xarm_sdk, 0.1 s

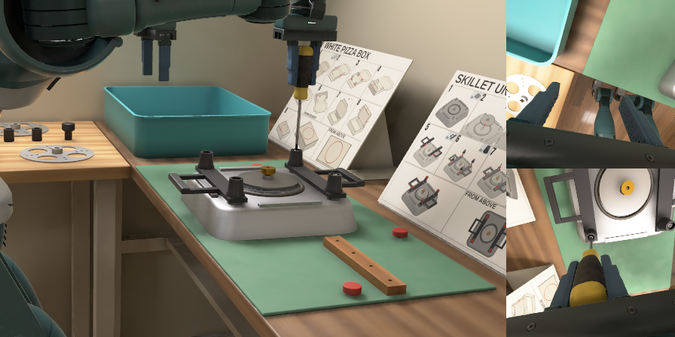R 575 -2 1039, 0 0 -100, -99 11 0, 29. L 400 296 1011, 1 -1 -100, 0 -100 1, 80. Base. Camera -233 -1226 1241, 49 84 -25, 87 -49 6
right.set_servo_cartesian([574.6, -2.1, 1038.9, -179.9, -0.2, -96.5])
right.set_gripper_position(223)
left.set_servo_cartesian([400.3, 295.8, 1010.8, 179.5, -0.8, -0.2])
left.set_gripper_position(620)
base.move(0.0, 0.0, 0.0)

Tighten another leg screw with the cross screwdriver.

right.set_servo_cartesian([574.8, -2.2, 1035.9, -179.9, -0.2, -126.1])
right.set_gripper_position(1)
left.set_servo_cartesian([400.7, 295.8, 1010.6, 179.5, -0.7, -0.2])
